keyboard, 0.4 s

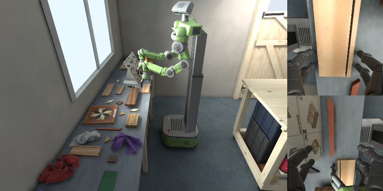R -42 803 1846, 0 100 -3, 99 -1 -12, 104, tips 19 -60 147, 18 60 147, -18 60 147, -18 -60 147. L -8 895 1712, 0 100 0, -99 0 11, 100, tips 18 58 147, 18 -58 147, -18 -58 147, -18 58 147. Base. Camera 1729, -2 51 86, 100 5 0

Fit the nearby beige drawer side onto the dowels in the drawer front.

R> x26 thumb 0 13 0 index 0 -15 0 middle 0 -13 0 ring 0 14 0 L> x26 thumb 0 -14 0 index 0 13 0 middle 0 14 0 ring 0 -14 0
